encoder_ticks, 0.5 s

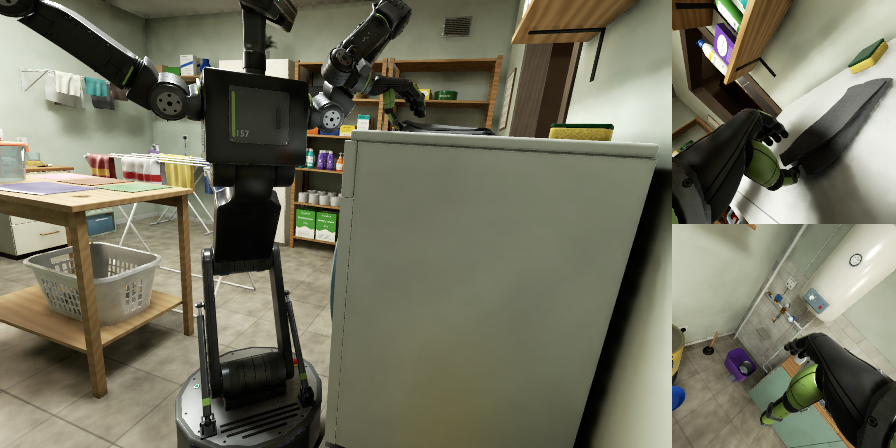R joints 156 60 -87 105 91 -115 55, 335 -331 1435, 23 -7 -97, 91 -33 24, 96, tips 15 -12 123, 21 106 124, 4 106 125, -13 107 122, -28 104 102. L joints 157 26 -142 137 98 -114 149, 321 333 1210, 6 57 -82, -17 -80 -57, 50, tips 15 -15 124, 21 -79 126, 4 -80 125, -13 -80 122, -27 -82 109. Torso joints 471. Camera 1027 -208 1135, -87 43 -24, 43 90 6
3826,2734,1054,3237,3086,743,2677,96,15,-12,123,21,106,124,4,106,125,-13,107,122,-28,104,102,3837,2346,429,3606,3166,753,3749,50,15,-15,124,21,-79,126,4,-80,125,-13,-80,122,-27,-82,109,471

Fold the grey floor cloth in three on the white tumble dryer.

3826,2734,1054,3237,3086,743,2677,96,15,-12,123,21,106,124,4,106,125,-13,107,122,-28,104,102,3842,2351,426,3611,3163,752,3746,33,15,-22,124,21,-68,126,4,-70,125,-13,-71,122,-27,-72,109,471
